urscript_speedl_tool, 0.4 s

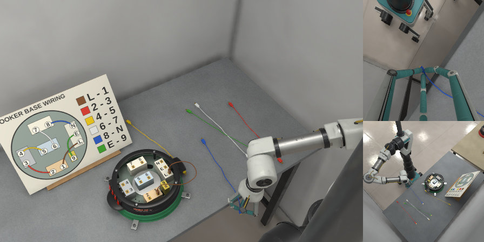R 233 1154 556, -6 99 8, -53 -10 84, 8, tips 0 -10 199, 9 5 200, -9 5 199. Base. Camera 1127, 1 77 64, 100 -1 0

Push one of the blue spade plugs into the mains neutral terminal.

speedl(in_tool([0.000, 0.000, 0.000, 0.00, 0.00, 0.00]), a=5)
rq_move(255)
set_thumb([0.000, 0.012, -0.003])
set_index([-0.016, -0.010, -0.004])
set_middle([0.016, -0.007, -0.006])
set_base([0.000, 0.000, 0.000])
